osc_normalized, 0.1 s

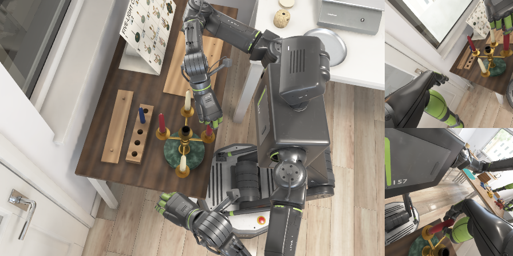R 269 1 333, -2 0 -100, -44 90 1, 10, tips 15 34 124, 24 60 125, 6 59 124, -10 43 56, -22 42 51. L 361 324 399, 0 0 -100, -76 64 0, 96, tips 15 12 123, 21 -106 124, 4 -106 125, -13 -107 122, -28 -104 102. Base. Camera 382 533 1448, -4 -41 -91, -100 -1 5

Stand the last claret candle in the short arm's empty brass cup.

[0.000, 0.002, -0.034, 0.000, 0.000, 0.000, 1.00, 0.000, 0.000, 0.000, 0.000, 0.000, 0.000, 0.000, 0.000, 0.000, 0.000, 0.000, 0.000, 0.000, 0.000, 0.000, 0.000, 0.000, 0.000, 0.000, 0.000, 0.000, -1.00, 0.000, 0.000, 0.000, 0.000, 0.000, 0.000, 0.000, 0.000, 0.000, 0.000, 0.000, 0.000, 0.000, 0.000, 0.000, 0.000, 0.000, 0.000]
